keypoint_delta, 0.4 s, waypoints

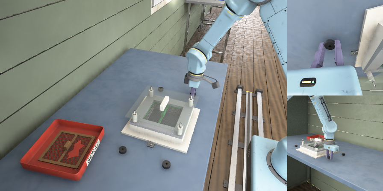R 220 558 786, 0 100 -1, -38 -1 -92, 26. Base. Camera 585, 0 58 81, 100 0 0

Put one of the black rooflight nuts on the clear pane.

R496395481486501479512501524 B500500500
